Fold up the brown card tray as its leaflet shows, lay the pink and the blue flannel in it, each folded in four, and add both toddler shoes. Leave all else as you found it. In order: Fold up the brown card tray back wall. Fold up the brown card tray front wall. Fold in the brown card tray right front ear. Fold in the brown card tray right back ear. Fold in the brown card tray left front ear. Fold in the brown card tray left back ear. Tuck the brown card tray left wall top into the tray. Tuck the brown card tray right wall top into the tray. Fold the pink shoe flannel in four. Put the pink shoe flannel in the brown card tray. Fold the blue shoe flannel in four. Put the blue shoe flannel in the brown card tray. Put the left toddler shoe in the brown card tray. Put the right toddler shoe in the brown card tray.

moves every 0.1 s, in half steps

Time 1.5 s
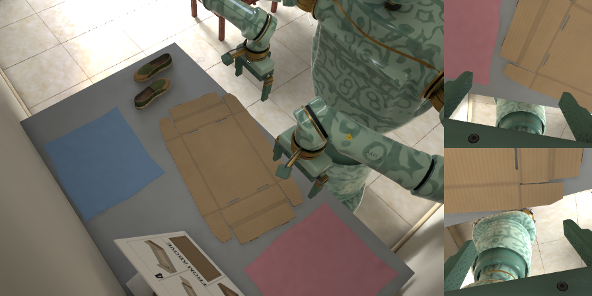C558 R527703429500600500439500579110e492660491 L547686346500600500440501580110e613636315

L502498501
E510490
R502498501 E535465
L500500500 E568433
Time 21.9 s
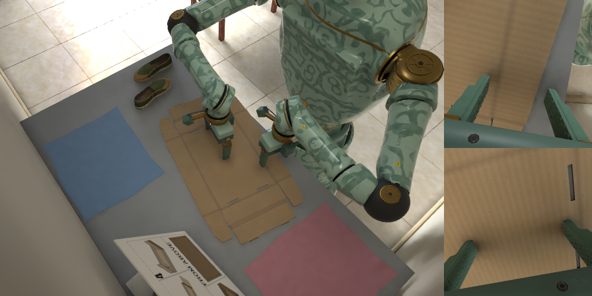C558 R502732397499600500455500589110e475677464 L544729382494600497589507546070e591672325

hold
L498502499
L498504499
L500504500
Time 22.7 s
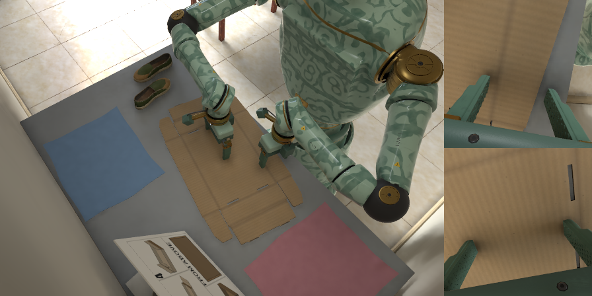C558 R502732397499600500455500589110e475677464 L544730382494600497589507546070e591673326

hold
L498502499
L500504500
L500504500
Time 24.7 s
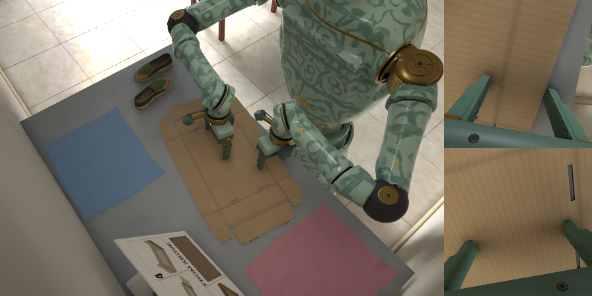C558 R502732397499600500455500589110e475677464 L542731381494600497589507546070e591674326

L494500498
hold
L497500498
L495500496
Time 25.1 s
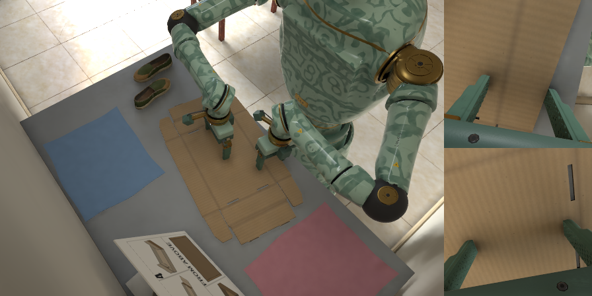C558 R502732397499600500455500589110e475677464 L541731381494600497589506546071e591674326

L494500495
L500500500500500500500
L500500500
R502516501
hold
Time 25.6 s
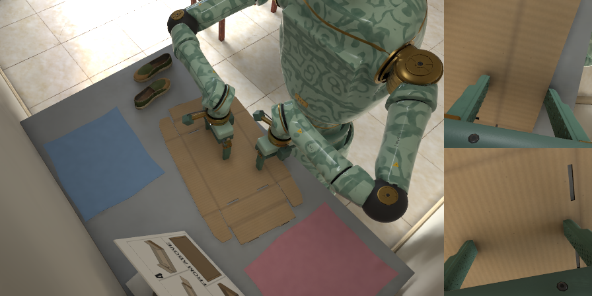C558 R502732397499600500455500589110e475677464 L541731381494600497589506546070e591674326

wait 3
R502518501 L498500499499500502500
L497500498
hold
L495500496
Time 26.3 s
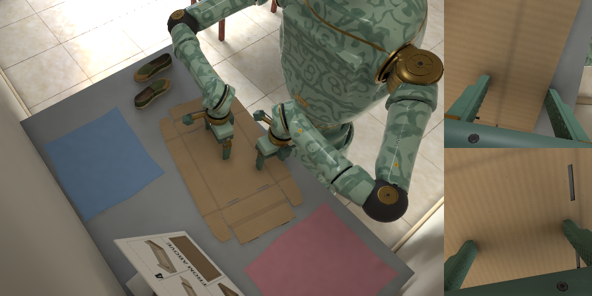C558 R502732397499600500455500589110e475677464 L541731381494600497589507546071e591674326

hold
hold
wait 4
L494498498
L494496498
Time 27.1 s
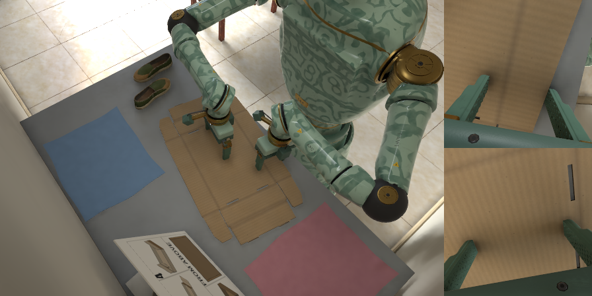C558 R502732397499600500455500589110e475677464 L541731381494600497589506546072e591674326

L494494498
L494494498
L494494498
L494494498
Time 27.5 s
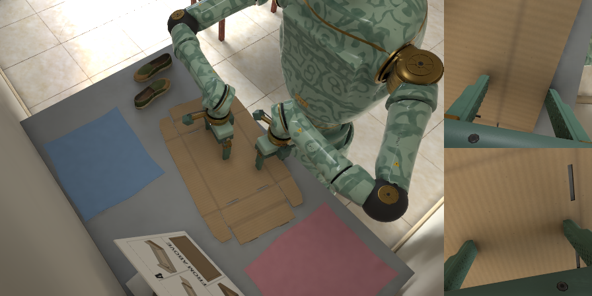C558 R502732397499600500455500589110e475677464 L541730381494600497589506545072e590673326

L494492498
L494490498
L494488498
L496490499
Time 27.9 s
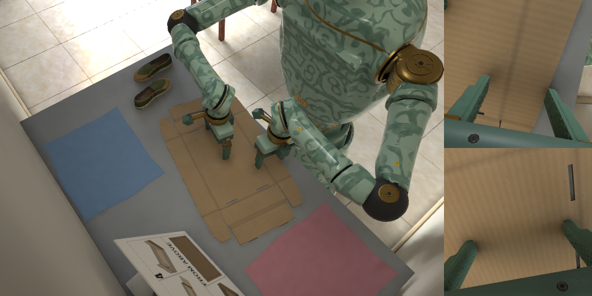C558 R502732397499600500455500589110e475677464 L540728380494600497589507546070e590672326

L497490500
L497492498
L494492495
L492492497
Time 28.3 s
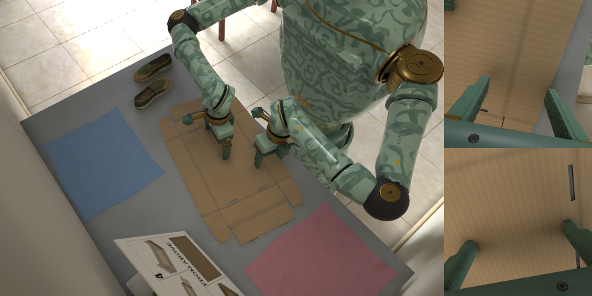C558 R502732397499600500455500589110e475677464 L539727380494600497589507546070e590670326

L492492497
L492492497
L492492497
L491492495
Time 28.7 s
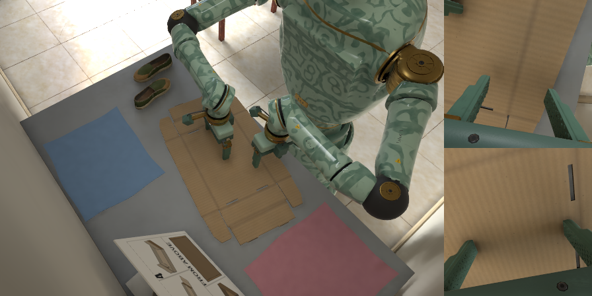C558 R502732397499600500455500589110e475677464 L538725379494600497589507546070e589669326

L491492495
L494494495
hold
L498498499
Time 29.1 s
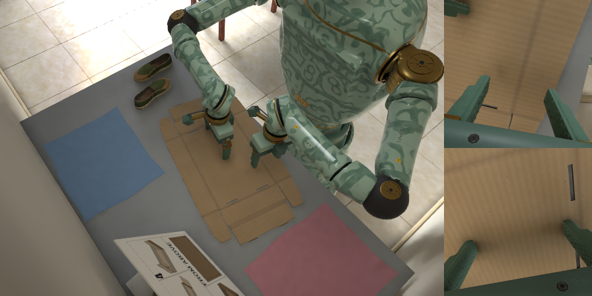C558 R502732397499600500455500589110e475677464 L537724379494600497589507546070e589668326

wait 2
R502518501501500498500
R502522501503500500500
R500524503504500501500
R500526503
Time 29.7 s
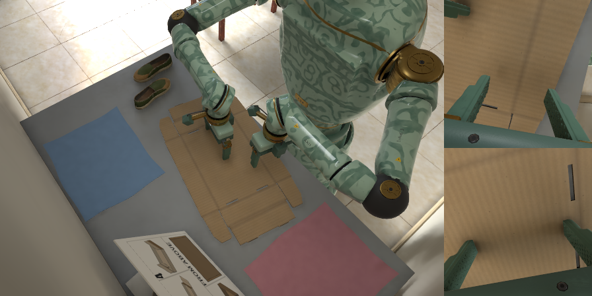C558 R502732397499600500455499589110e475677464 L537724379494600496589507546070e589668326

hold
R500528503
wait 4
L501508498501500498540
L503514500502500497500
L504522501502500497500
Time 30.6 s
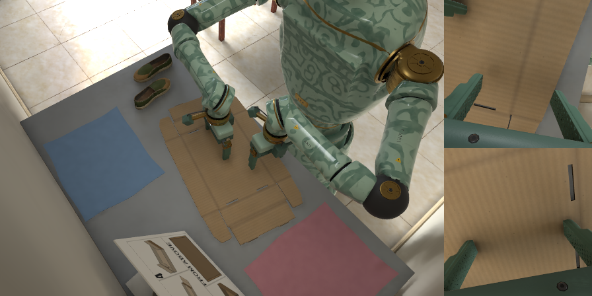C558 R502732397499600500455499589110e475677464 L537725379495600497589506546102e589669326

L504526501502500497500
L501524498
L498518499
L498512499
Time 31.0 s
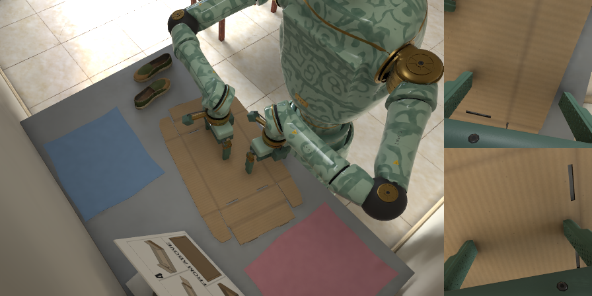C558 R502732397499600500455499589110e475677464 L538730379496600498589504546110e589672326

hold
hold
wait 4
L497500498
hold
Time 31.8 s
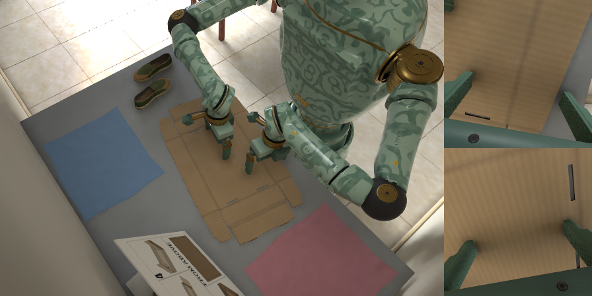C558 R502732397499600500455499589110e475677464 L538730379496600498589504546110e589672326

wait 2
L498502499
L498504499
hold
L500504497
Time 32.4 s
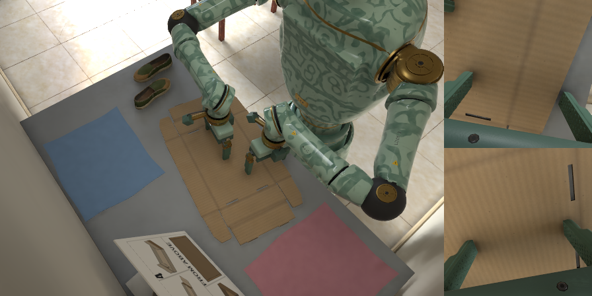C558 R502732397499600500455499589110e475677464 L537730379496600498589505546110e589673326

L500504497
L500504500
L500504500
L498504499
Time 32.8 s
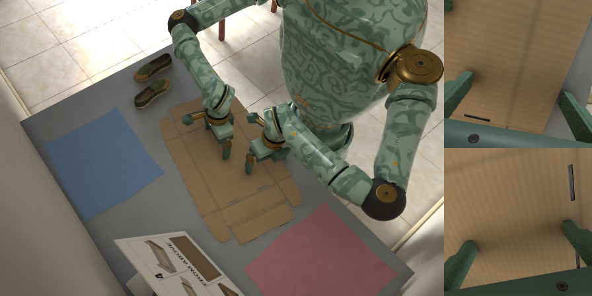C558 R502732397499600500455499589110e475677464 L538731379496600498589505546110e590673326

L498504499
L498504499
L498504499
L498500499
hold
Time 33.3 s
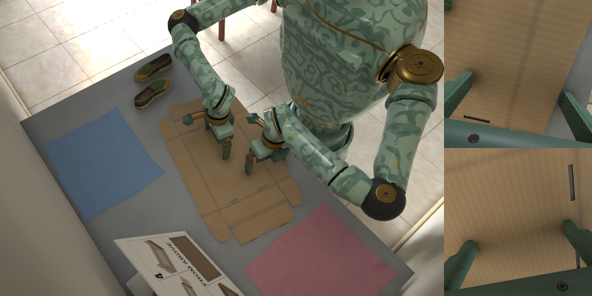C558 R502732397499600500455499589110e475677464 L537731379496600498589504546110e589673326

hold
L500502497
hold
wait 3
L497502500
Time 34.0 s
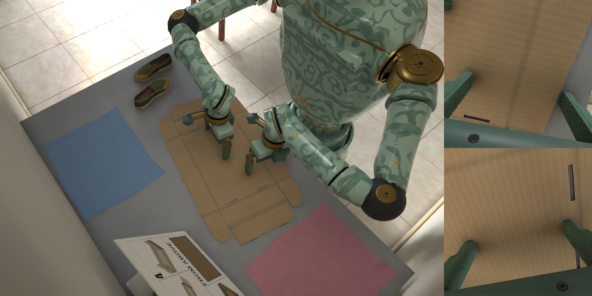C558 R502732397499600500455499589110e475677464 L538731379496600498589504546110e590673326

L496502499
L494502498
L494502495
L494502495
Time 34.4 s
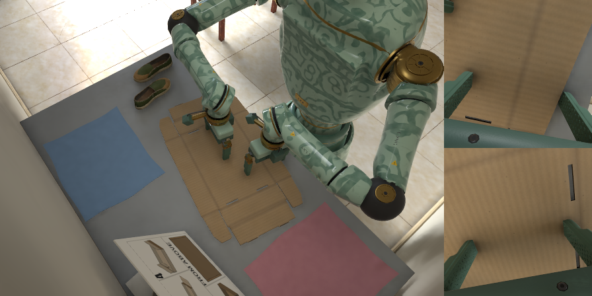C558 R502732397499600500455499589110e475677464 L537731379496600498589504546110e589673327

L494502495
L494502495
L494502495
L498502499500500500500
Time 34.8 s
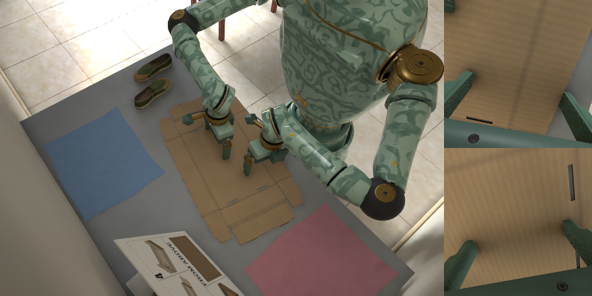C558 R502732397499600500455499589110e475677464 L537732379497600499589504546110e589673327

L498500499
hold
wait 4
L495502496
L494502495
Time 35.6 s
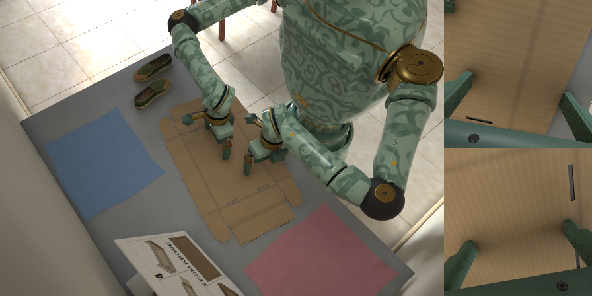C558 R502732397499600500455499589110e475677464 L537731379497600498589504545110e589673327

L492500494
L490500493
hold
hold
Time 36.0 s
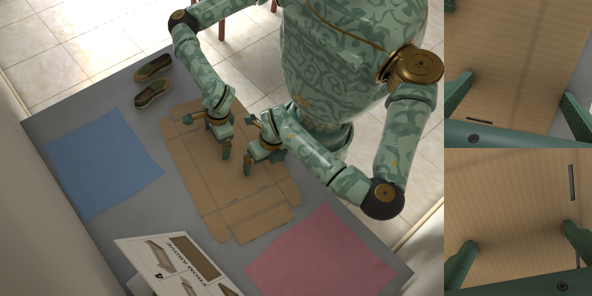C558 R502732397499600500455499589110e475677464 L536732378498600499589503545110e589673327

hold
L491500495
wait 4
L491498495
L489496494
hold
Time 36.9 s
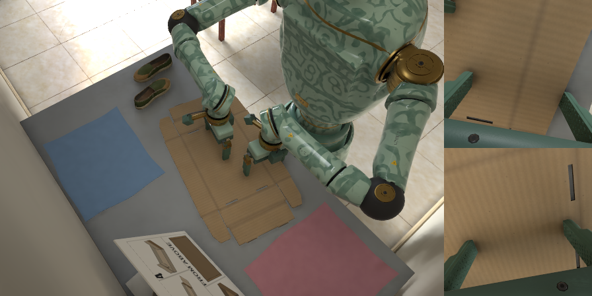C558 R502732397499600500455499589110e475677464 L536731378498600499589503545110e589673327

L491496495
L491494495
hold
hold
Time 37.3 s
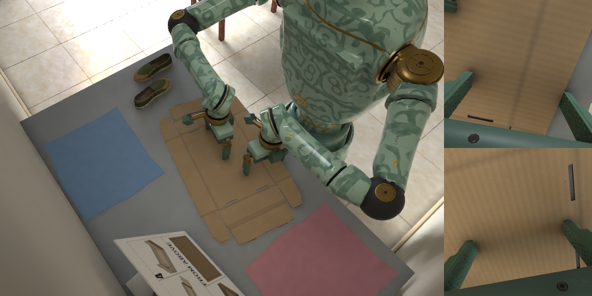C558 R502732397499600500455499590110e475677464 L536731378498600499589503545110e589673327

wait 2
L491496495
L490494497
L488492496
L490492497
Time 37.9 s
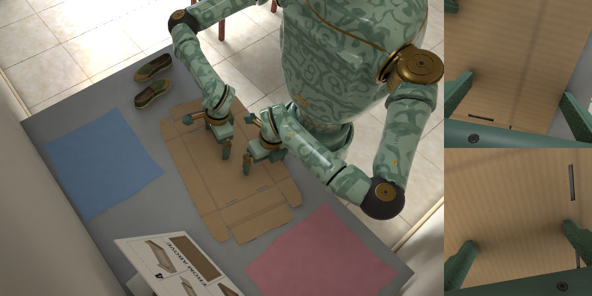C558 R502732397499600500456499590110e475677464 L536730378498600499589503545110e588672327

L490492497
L490494497
hold
L491496495
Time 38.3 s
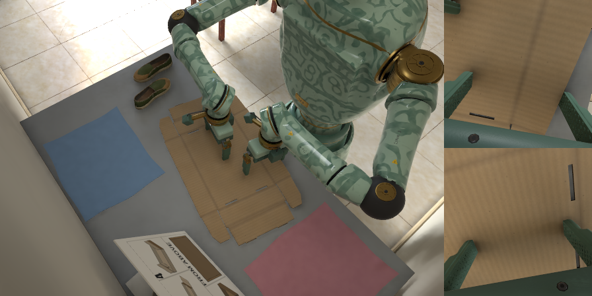C558 R502732397499600500456499590110e475677464 L536729378498600498589503545110e588672326

hold
hold
hold
L490496497
L490494497
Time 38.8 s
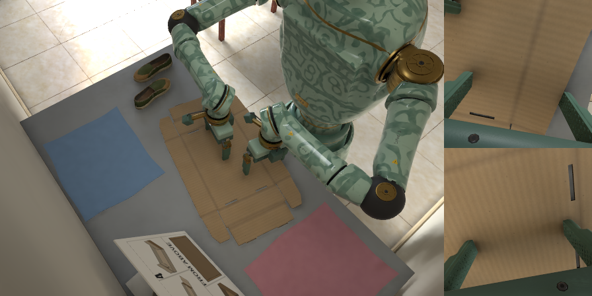C558 R502732397499600500456499590110e475677464 L536729378498600498589503545110e588671326

L490492497
L490492497
L491492495
L497494498
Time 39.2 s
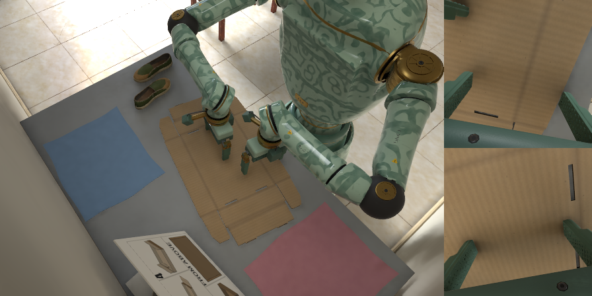C558 R502732397499600500456499590110e475677464 L535727378497600498589504545110e588670326

L495496496
hold
L498500499
hold
hold
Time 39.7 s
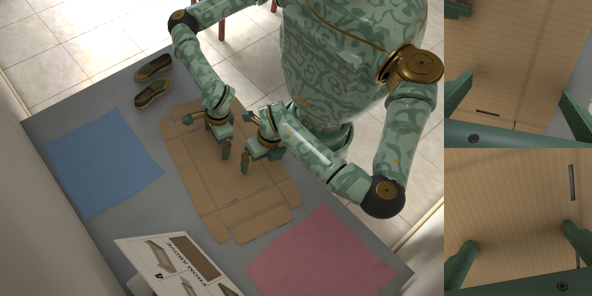C558 R502732397499600500456499590110e475677464 L534727377496600498589504545110e588670326

R502508504 L506500505499500502460
R503492502 L517500511499500502460
R506488492507498490500 L529498518499502502460
R510486480511498483500 L535496524499502502482
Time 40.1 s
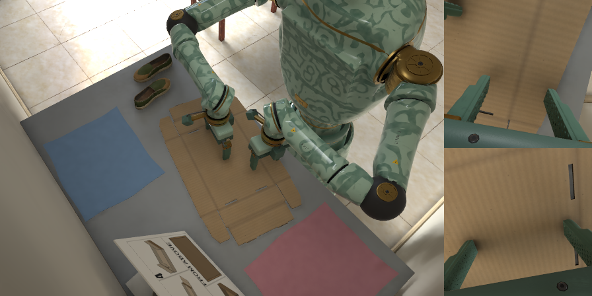C558 R502731396502600503455498589110e475675463 L538727379495600498589505545069e589670326

R511494473513500477500 L522500530
R510498470511500476500 L505504536
R509498469511500476500 L491506541500502500500
R510498470511500476500 L484506543
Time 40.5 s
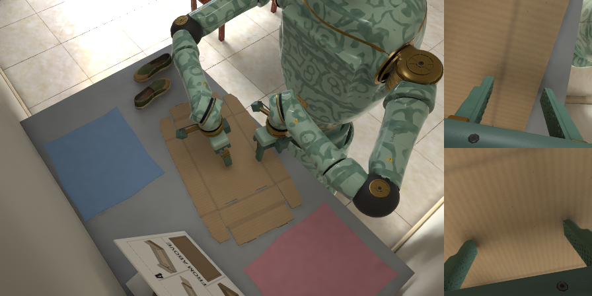C558 R504730390519598512455498589110e479675455 L540727387495600497589506544060e584670328

R512498469511500476500 L480508543
R510498470511500476500 L478508541
R508498476510500480500 L483506535
R505498484505500486500 L489504524
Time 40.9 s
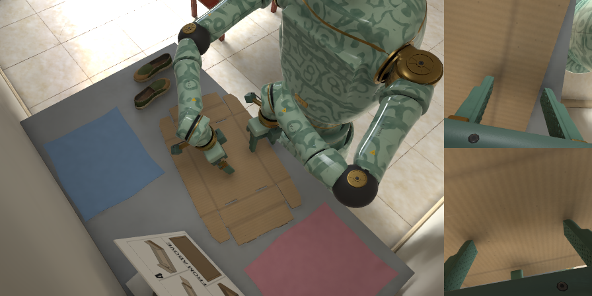C558 R506730384535592520454498589110e485673445 L535729395495600497590506544060e575670333

R503500492502500494500 L495502514
R501500498
hold
hold
hold
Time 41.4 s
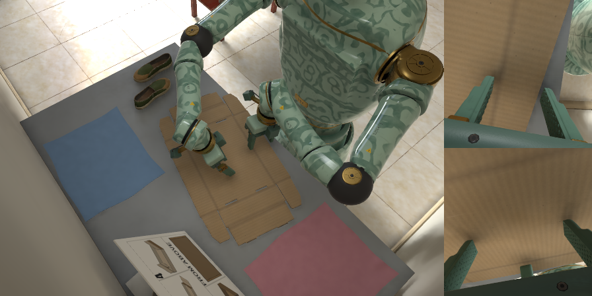C558 R506730383537590521454498589110e487673444 L535729397495600497590506544060e573671334

hold
L502498504
hold
L502500501
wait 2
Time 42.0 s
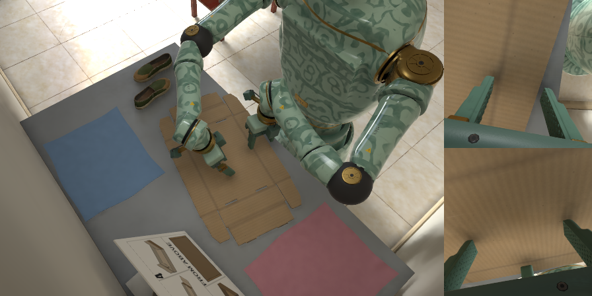C558 R506730383537590521454498589110e487673444 L535729397495600497590506544060e573671334

R500500500
R500502497498502499500
R498506496496504499500
R497508498
